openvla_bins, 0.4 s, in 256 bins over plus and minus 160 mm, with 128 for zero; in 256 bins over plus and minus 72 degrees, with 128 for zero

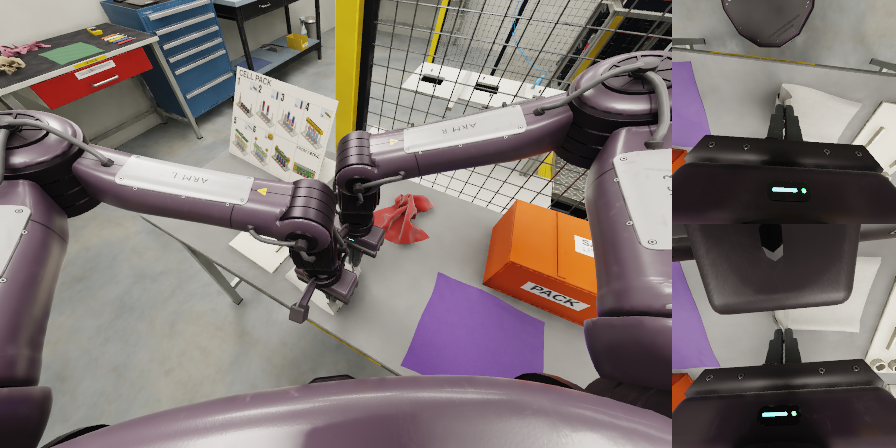R 45 85 597, 3 66 75, -87 -35 35, 3. L -8 156 549, 10 58 81, -87 -34 36, 2. Base. Head -6 53. Camera 622, 0 -60 -80

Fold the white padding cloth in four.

111 119 133 127 130 127 12 111 119 133 127 130 126 0 128 128 128 128 128
